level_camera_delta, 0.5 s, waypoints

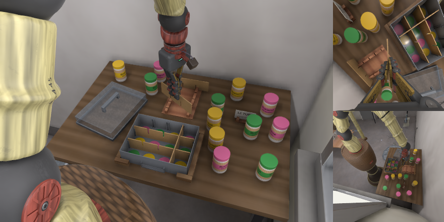R 6 646 702, 0 100 0, -76 0 -65, 2. Base. Camera 766, -3 72 69, 100 4 0

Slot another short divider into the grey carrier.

R469498416500567501498 B500500500
